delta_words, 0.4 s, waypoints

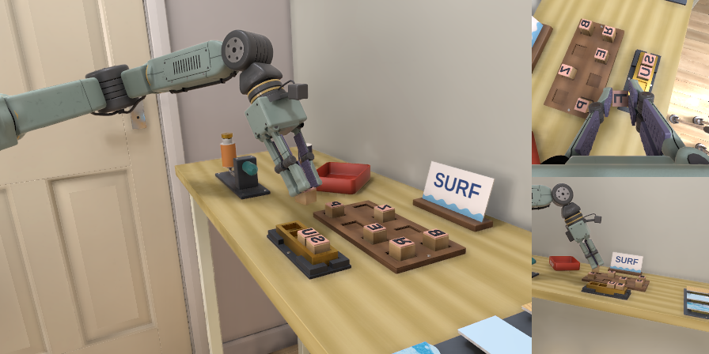R 50 204 667, 33 85 -41, -78 1 -63, 25. Camera 303, -2 28 96, 100 7 0

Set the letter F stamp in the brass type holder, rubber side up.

R left 27 down 12 near 21 cw 18 close 10
